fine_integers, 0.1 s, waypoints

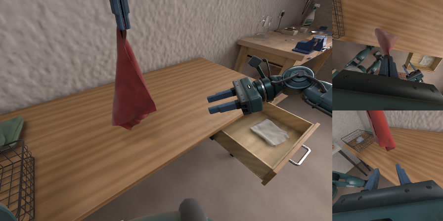R 487 -76 1031, 0 89 -46, 100 0 1, 45. L 457 158 1249, 5 -3 -100, 66 -75 5, 2. Base. Head 9 40. Camera 113 13 1306, 76 11 -65, 15 -99 0
48677,-7590,103086,-15477,-15591,-9550,4542,45739,15840,124927,28977,10964,607,189,0,0,0,1494,7014

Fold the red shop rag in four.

48671,-7636,103141,-15475,-15593,-9553,4542,45921,15797,125093,27617,14191,495,34,-25,-17,4,1315,7008
